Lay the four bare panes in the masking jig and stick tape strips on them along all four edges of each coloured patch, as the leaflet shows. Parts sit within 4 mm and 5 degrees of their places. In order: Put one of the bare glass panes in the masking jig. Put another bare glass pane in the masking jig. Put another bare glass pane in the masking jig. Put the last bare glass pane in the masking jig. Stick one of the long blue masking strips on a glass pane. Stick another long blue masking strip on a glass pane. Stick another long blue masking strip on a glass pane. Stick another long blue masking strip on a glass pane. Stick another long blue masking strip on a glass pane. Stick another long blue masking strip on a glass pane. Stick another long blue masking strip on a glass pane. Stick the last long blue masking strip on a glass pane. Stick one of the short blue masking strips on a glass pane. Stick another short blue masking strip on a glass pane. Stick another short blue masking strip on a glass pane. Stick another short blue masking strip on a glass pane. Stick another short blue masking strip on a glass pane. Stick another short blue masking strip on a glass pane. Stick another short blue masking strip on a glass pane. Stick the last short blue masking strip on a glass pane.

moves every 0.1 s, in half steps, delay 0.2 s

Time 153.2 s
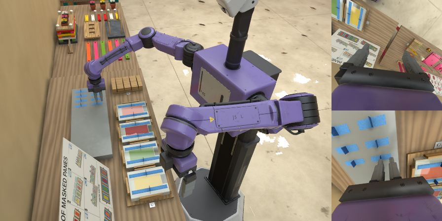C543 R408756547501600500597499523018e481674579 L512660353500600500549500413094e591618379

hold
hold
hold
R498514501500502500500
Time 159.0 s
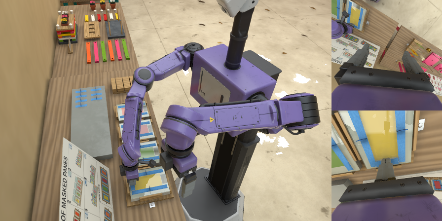C543 R471761413499600500523500403000e481677491 L512660353500600500549500413094e591618379

hold
R500502500500500500513
R500504500
R500504500
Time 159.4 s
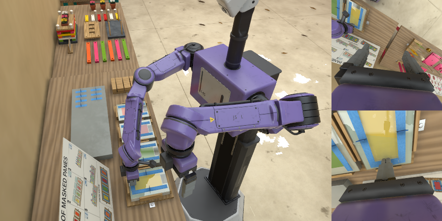C543 R471761413499600500523500403000e481677491 L512660353500600500549500413094e591618379

R500504500
R500504500
Re500508503
hold
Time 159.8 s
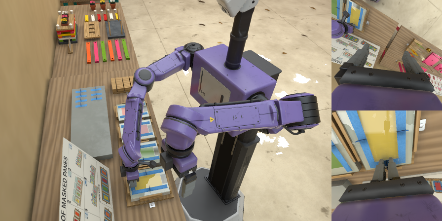C543 R471762413499600500523500403013e481677491 L512660353500600500549500413094e591618379

hold
hold
R500502500
R500500500499500498487
